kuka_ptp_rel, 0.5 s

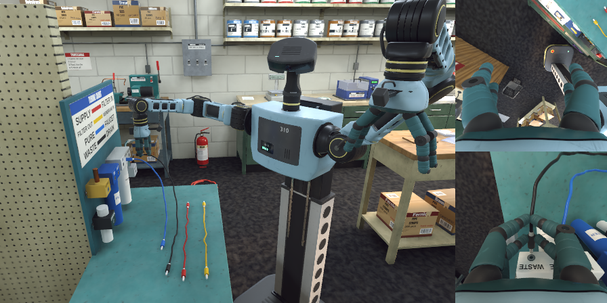R joints 98 92 -89 91 90 -100 -56, 387 -542 247, -2 1 -100, 57 82 0, 0, tips 19 -7 132, 19 6 131, -19 12 130, -19 -11 130. L joints 8 140 4 79 -41 109 -94, 349 449 529, 0 0 -100, 0 -100 0, 112, tips 19 66 131, 19 -66 131, -19 -66 131, -19 66 131. Torso joints 728. Base. Camera 896 636 724, -61 -71 -36, -76 65 0

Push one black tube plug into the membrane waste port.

R: PTP_REL {A1 -0.35, A2 -3.22, A3 0.26, A4 -5.67, A5 0.01, A6 -0.34, A7 -2.38}
R: GRIP(0.2)
L: PTP_REL {A1 0.08, A2 -0.01, A3 -0.02, A4 0.05, A5 0.00, A6 0.02, A7 0.02}
